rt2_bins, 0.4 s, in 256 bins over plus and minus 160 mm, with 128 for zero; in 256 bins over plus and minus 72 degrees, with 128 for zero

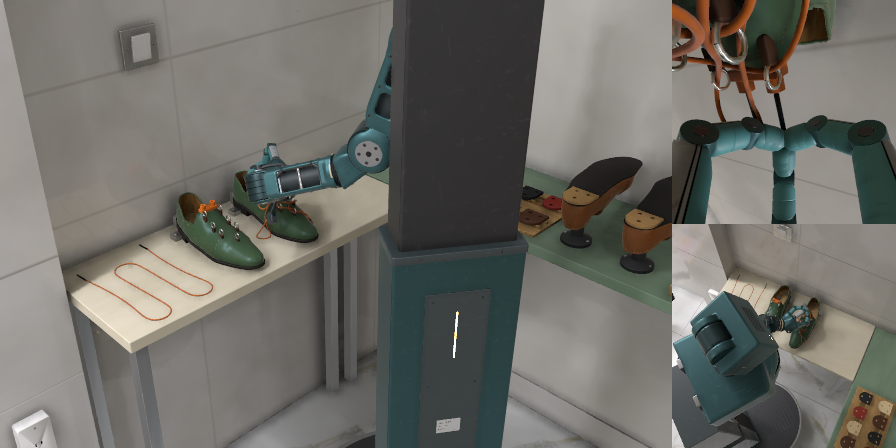R 458 271 152, 99 13 -3, -8 76 65, 0, tips 0 -7 137, 7 4 136, -6 4 136. Base. Camera -1230 386 934, 86 -14 -49, -17 -99 -1

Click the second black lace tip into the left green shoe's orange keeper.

0 123 128 125 128 128 128 255 128 128 128 128 128 128 128 128 128 128 128 128
